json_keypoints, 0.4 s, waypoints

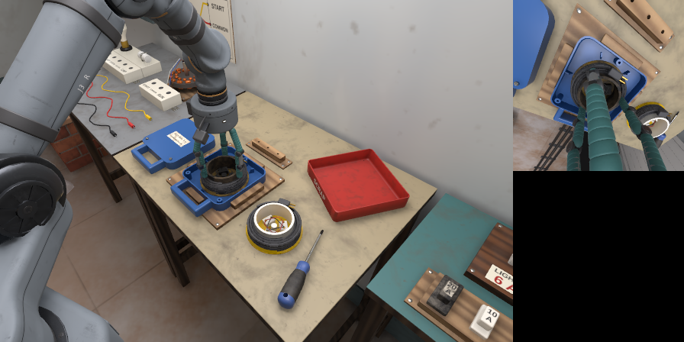R 602 64 57, -1 0 -100, 80 -61 -1, 86. Base. Camera 106 -282 594, 65 33 -68, 42 -91 -4
{"arm": {"points": [602.8, 63.3, 177.1, 559.7, 95.6, 57.6, 644.0, 31.5, 56.7]}, "base": [0.0, 0.0, 0.000]}

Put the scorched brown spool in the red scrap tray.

{"arm": {"points": [606.0, 56.9, 222.9, 566.1, 86.0, 103.3, 643.6, 28.1, 102.5]}}
